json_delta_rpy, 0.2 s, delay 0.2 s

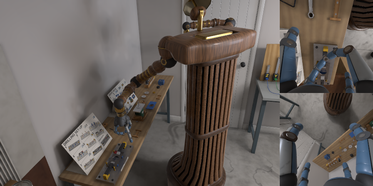R 497 -230 532, 0 0 -100, 71 71 0, 195, tips 0 -110 179, 109 0 179, 0 109 179, -109 0 179. L 106 668 147, 0 -2 -100, 10 -99 2, 16, tips 0 18 163, 121 0 175, -1 -18 163, -122 0 174. Base. Camera -1193 1048 1195, 82 -35 -46, -43 -90 -8

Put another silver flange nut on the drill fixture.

{"right": {"position": {"x": -0.2, "y": 0.4, "z": 0.1}}, "left": {"position": {"x": -23.1, "y": 22.8, "z": -23.9}, "rotation": {"roll": -0.1, "pitch": -0.2, "yaw": 0.0}, "grip": 0.01}}
